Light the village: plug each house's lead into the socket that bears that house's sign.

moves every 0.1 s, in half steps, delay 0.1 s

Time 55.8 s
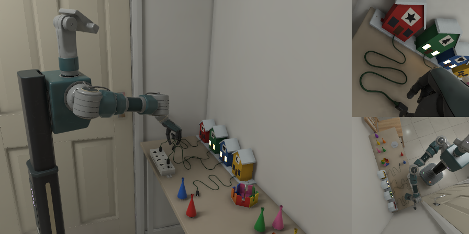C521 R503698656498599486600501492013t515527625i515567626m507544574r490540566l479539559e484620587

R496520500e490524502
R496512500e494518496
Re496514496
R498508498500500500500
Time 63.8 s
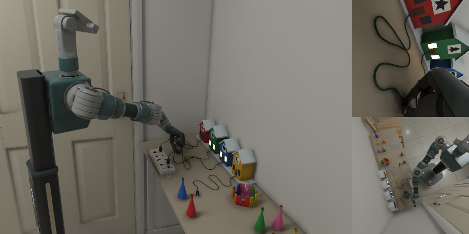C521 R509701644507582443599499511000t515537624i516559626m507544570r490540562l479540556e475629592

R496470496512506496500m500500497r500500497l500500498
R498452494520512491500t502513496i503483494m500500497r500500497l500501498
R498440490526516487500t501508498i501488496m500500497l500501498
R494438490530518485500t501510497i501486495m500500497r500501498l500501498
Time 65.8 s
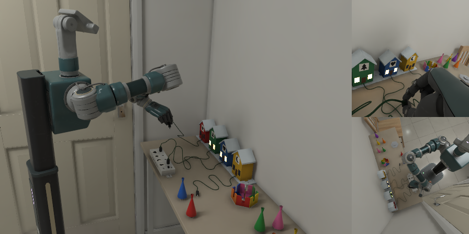C521 R493654627543587524576479438000t513538623i522557626m507545563r490543556l478542551e495582574

R473550477530520485500t508514496i497483493e487530530
R477556481530520485500t506508498i497489496e487544530
R482558487530518485500t504510497i500491497e491560524
R488560488530518485500
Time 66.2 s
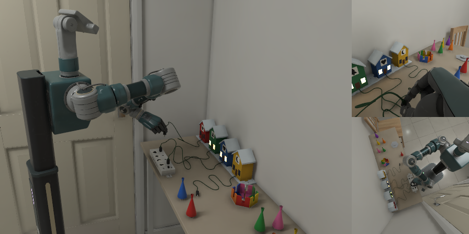C521 R489665622556575535564487424002t518535625i516557626m507545563r490543556l478542551e492592579

R490562492530518485500t500511497i501491497
R492560494530516485500
R492552498522512489500
R494538498512508494500
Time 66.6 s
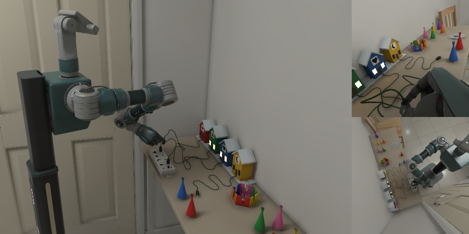C521 R488677621568560542553498415001t518536625i516558626m507545563r490543556l478542551e490606583

R496520500
hold
R498500500500500500500
hold
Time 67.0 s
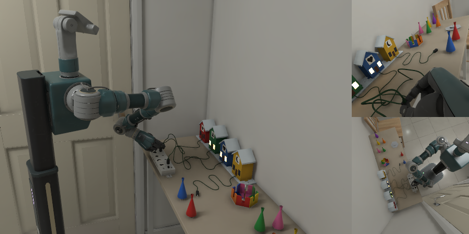C521 R488681621571557542551500414001t518536625i516558626m507545563r490543556l478542551e489609584

R498500500t499510497i502489497
R498508500496500500500
R496516500490500498500
R496524502486500496500e488528506
R496530502484500497500
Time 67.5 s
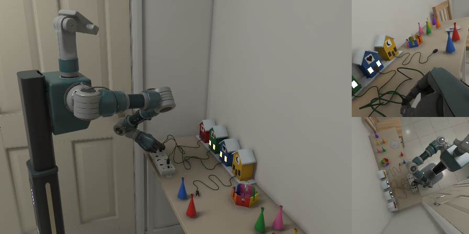C521 R488684621571559539551495414001t517536625i516559627m507545563r490543556l478542551e488612585

R498526500
R496520500
R498512500
R498508500e502512494
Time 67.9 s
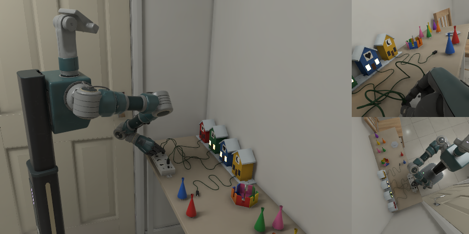C521 R487689621572560535551490414001t517536625i516558627m507545563r490543556l478542551e486615586

Rt500511496i502487495
Rt499513495i502485494
Rt499515494i502483493
Rt499517494i503482493
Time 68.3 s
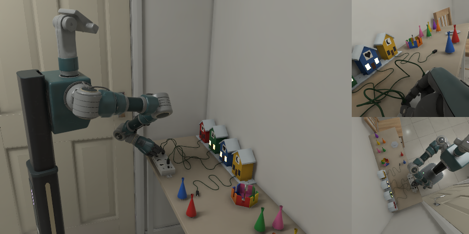C521 R487689621572560536551490414001t517536624i516558626m507545563r490543556l478542551e486616585

R498504500498500500500t500523491i504476490
R496510502492500498500t502533484i507466482m500500501e487500516
R494516504486500494500t502535481i506464479e477502527
R494522504i506463479e479516519
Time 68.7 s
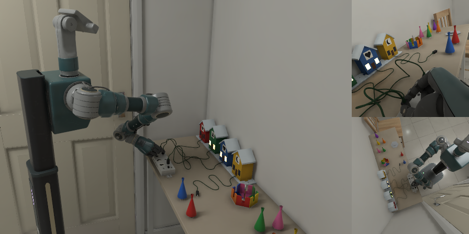C521 R487690621573560533551486415000t518537624i517558626m507545563r490543556l478542551e484616588

R496528502m500500499e488524504
R496526500498500502500t502533482i507462478
Rt500531484
hold
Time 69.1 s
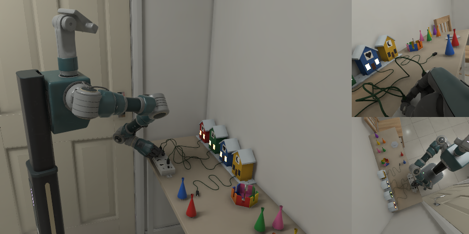C521 R487692621575559531550482415000t521540623i516560626m507545563r490543556l478542551e482619589

hold
R498506500t499517493i503478491
R498500500t500499500i500499500
R498500500i501501500
Rt501499500i501501500
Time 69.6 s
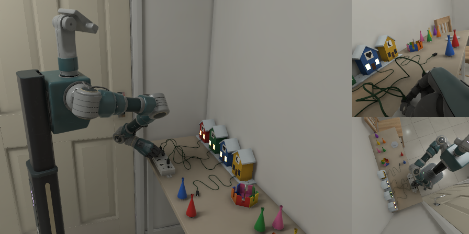C521 R487692621574560531550482415000t521539623i515561627m507545562r490543556l478542551e483618589

Rt500498500i500501500
Rt500498500i500502500
Rt497493501i499503499m500499504r500500503l500499503
Rt496494501i499501499r500499504
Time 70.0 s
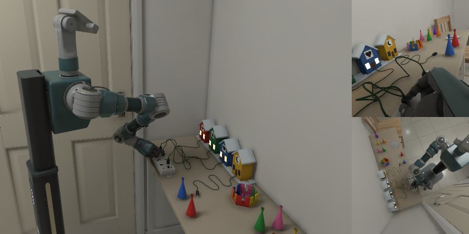C521 R487692621574560531550482415005t520535623i516564627m507545563r490543557l478542552e483618588

R498496498t496496501i500499499m500499508r500498507l501498506
R496480496498498502500t497495500i500502499m499500505l500499503e502476506
R494460494494496504500t498496500m499501504r500501503l500500503e506452508
R496442488484492511500m500500502r500500502l500500502
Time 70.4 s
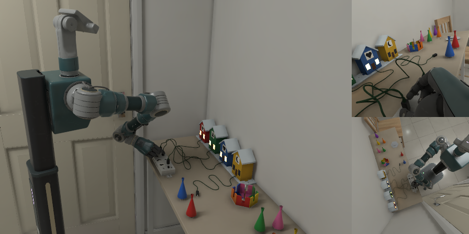C521 R486688621572562531552482417012t516528624i516566625m506544571r490541563l478540557e483613589

R501430478477490517500m500500502r500500502
R509430466473486519500m500500502
R517440455471484521500m500500502r500499501l501500501
R524454445469486521500r500499501
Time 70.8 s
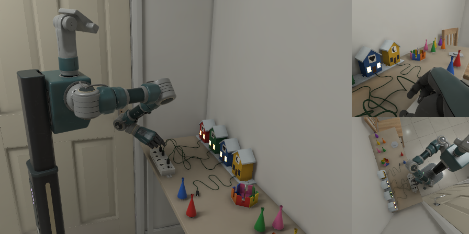C521 R488675614560576525563474427013t516528624i515567625m506544573r490541565l478540559e491596582

R532464441471486521500l500499501
R536478439471486521500l500499501
R538488437471484521500
R540496437471484521500
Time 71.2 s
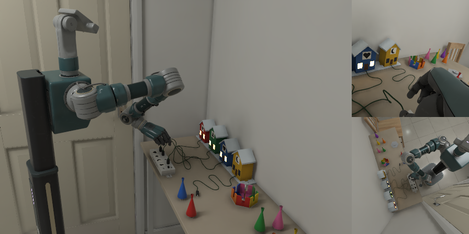C521 R495670600544589512575471441013t516527624i515567625m506544574r490540566l479539560e498583568

R540500439471486519500
R540506441471486519500
R540512443471484521500e518488423
R542516443469484521500e523510409
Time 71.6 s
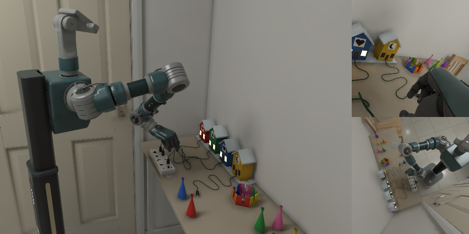C521 R504672586530595497586472457013t516527624i515567625m506544574r490540566l479539560e502577552

R542518441469484521500e521524405
R542522443471484521500e515530409
R540524445471484521500e509532416
R538526447471484521500e506536422
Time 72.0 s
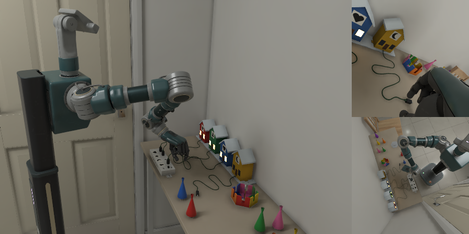C521 R513677573516596478594478473013t516527624i515567625m506544574r490540566l479539560e505582533

R538526449471484519500e502538432
R540530447471484519500e498542440
R540532447471484521500e496540444
R540534449471484521500e494544452
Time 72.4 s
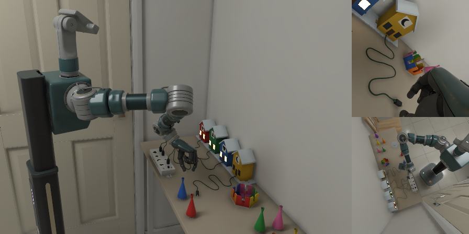C521 R522683561505591458599489488013t516527624i515567625m506544574r490540566l479539560e505591520

R536536451473484519500e495544460
R529534461478488515500e497538472
R521526471484492511500
R510516486e496522488
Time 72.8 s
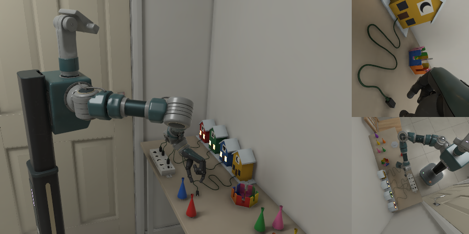C521 R529690552499583444600499498013t516527624i515567625m506544574r490540566l479539560e505598514

R502504496498498502500
hold
hold
R496498502500500498500
hold
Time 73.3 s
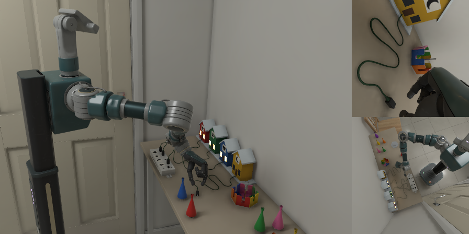C521 R530691551499582443600500498013t516527624i515567625m506544574r490540566l479539560e504600513

R498504500
R498512502
R500522502
R500536502
